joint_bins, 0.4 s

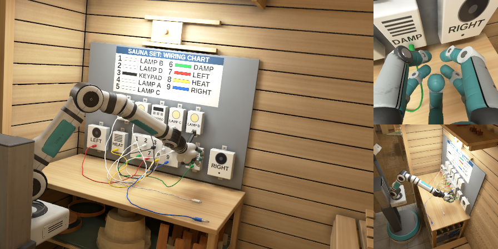R joints 35 26 92 66 20 68, 724 -373 138, 80 -19 -56, -58 -43 -69, 25, tips 0 -24 147, 24 -8 147, 9 13 146, 13 -17 93, -16 -5 147. Torso joints 588. Base. Camera -893 -927 609, 92 35 -17, 37 -92 11

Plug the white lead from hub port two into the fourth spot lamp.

125 121 142 168 81 124 40 128 128 128 128 128 128 128 128 128 128 128 128 128 128 128 128 128 128 128
